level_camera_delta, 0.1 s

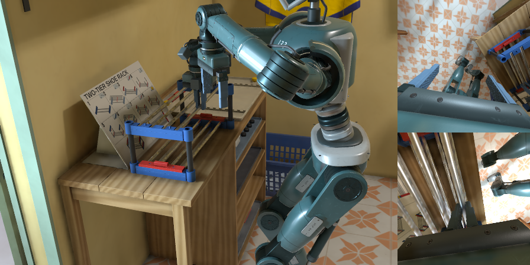R -23 605 1537, 1 100 1, 93 0 -36, 11. L 20 432 1165, 1 100 0, -34 0 94, 110. Base. Camera 784, -2 42 91, 100 5 0

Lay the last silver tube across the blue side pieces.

R500502500499500501490 L500500500
